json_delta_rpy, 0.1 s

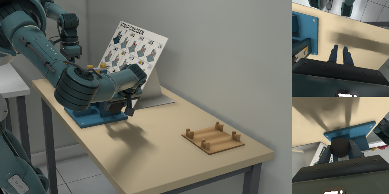R 366 -185 70, 1 71 -70, -100 0 -1, 56. L 308 116 105, -1 1 -100, 0 100 1, 18. Base. Camera -147 -1340 576, 45 82 -35, 88 -48 1

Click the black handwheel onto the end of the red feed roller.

{"right": {"position": {"x": -0.5, "y": 2.4, "z": -0.2}, "grip": 0.42}}
